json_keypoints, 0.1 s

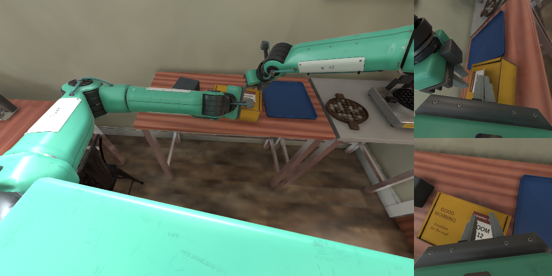R 728 -47 102, 48 26 -84, 48 -88 0, 28. L 643 -43 96, 70 -56 -44, -54 0 -84, 0. Base. Camera 127 15 534, 57 12 -81, 20 -98 0
{"right": {"points": [670.8, -77.7, 203.4, 716.5, -25.9, 102.4, 739.2, -67.6, 102.5]}, "left": {"points": [558.7, 24.1, 149.3, 637.2, -43.3, 87.8, 647.9, -43.3, 104.7]}, "base": [0.0, 0.0, 0.000]}

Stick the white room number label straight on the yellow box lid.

{"right": {"points": [670.1, -74.2, 193.5, 716.0, -22.8, 92.4, 738.5, -64.7, 92.5]}, "left": {"points": [558.0, 24.4, 147.4, 636.3, -43.0, 85.6, 647.3, -42.9, 102.7]}}
